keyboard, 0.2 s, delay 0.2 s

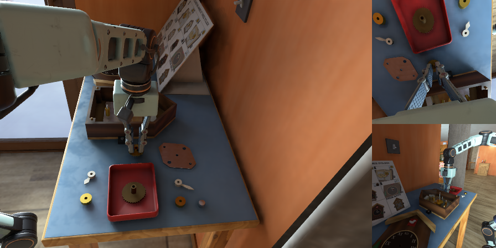R -68 501 465, 0 100 0, -99 0 -14, 11. Camera 540, 9 66 75, 99 -13 0

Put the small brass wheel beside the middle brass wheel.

> r17 x11
